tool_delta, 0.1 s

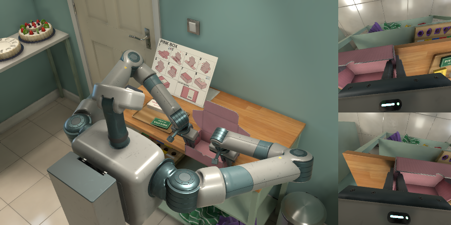R 213 1276 1124, 20 94 27, -79 0 61, 9. L 45 1274 1251, 21 94 26, -79 0 61, 9. Base. Camera 1301, -3 64 77, 100 5 0

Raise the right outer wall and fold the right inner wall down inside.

R468513512500500500491 L467514511500499499491 B500500500
